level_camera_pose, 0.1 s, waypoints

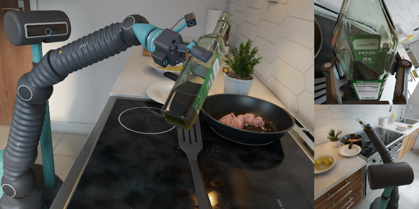R 121 149 563, 73 18 -66, -34 -75 -57, 61. Camera 1250, 3 40 92, 100 -8 0
R530537391573518434466425443061

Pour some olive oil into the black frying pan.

R536540388571514431473415455051
